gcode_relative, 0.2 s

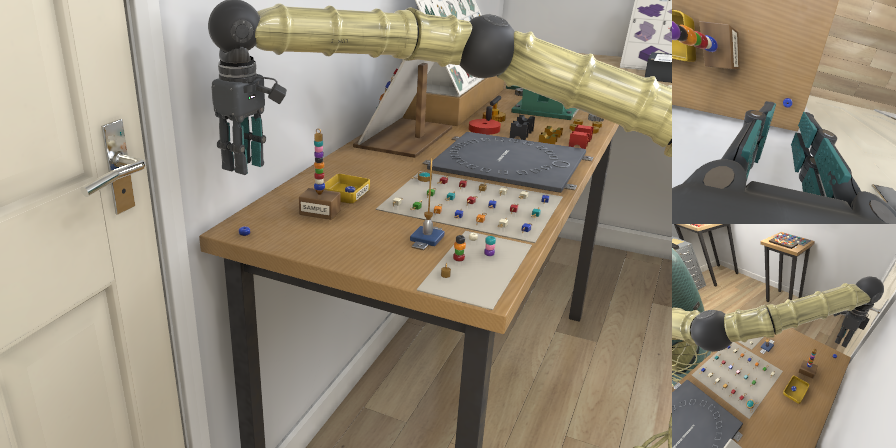R 984 -196 149, 2 -2 -100, 48 88 -1, 34. Base. Camera 740 942 569, 6 -90 -43, -100 -6 -1

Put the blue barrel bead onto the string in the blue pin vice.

G91 G1 X5.3 Y4.8 Z-45.2 A0.7 B0.3 C-1.0 S33.8
